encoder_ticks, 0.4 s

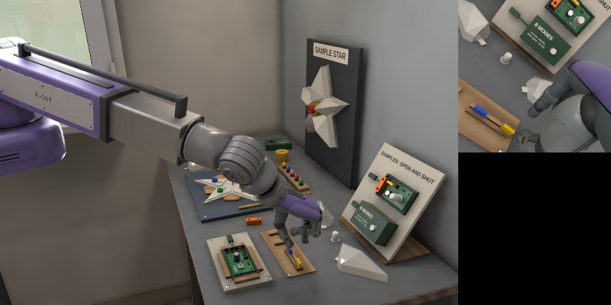R joints 54 76 136 30 -51 -55, 510 -498 79, 0 0 -100, 97 -23 0, 3, tips 15 32 122, 16 63 122, 6 36 87, -9 31 79, -18 32 71. Torso joints 706. Base. Camera 109 -1011 542, 42 82 -38, 88 -47 -6
2666,2916,136,2393,1471,1422,3,15,32,122,16,63,122,6,36,87,-9,31,79,-18,32,71,706,0,0,2048

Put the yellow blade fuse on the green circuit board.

2666,2908,138,2398,1478,1417,3,15,31,122,15,64,123,6,36,87,-9,32,78,-17,32,71,706,0,0,2048
